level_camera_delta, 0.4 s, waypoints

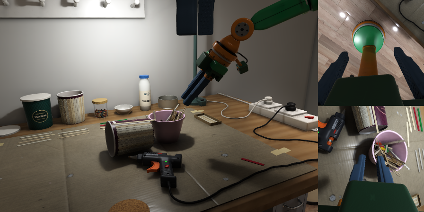R 74 169 649, -56 79 24, -10 -35 93, 19. L 42 -13 266, 0 100 0, 36 0 93, 80. Camera 1089, -1 28 96, 100 3 0

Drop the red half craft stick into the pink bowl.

R564502466476539480500 L500500500500500500500
